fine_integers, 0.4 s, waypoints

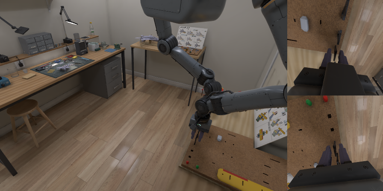R 71 -173 898, 0 0 -100, -52 86 0, 27. L 215 -87 899, -1 0 -100, -52 85 0, 26. Base. Camera -459 -547 1534, 41 73 -55, 87 -49 1
7139,-17314,89834,-8418,30235,-32,2670,21461,-8707,89926,8474,-30175,-1,2573,0,0,0

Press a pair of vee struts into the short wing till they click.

7129,-17310,89863,-8415,30235,-23,0,21449,-8718,89950,8471,-30173,12,0,0,6,0
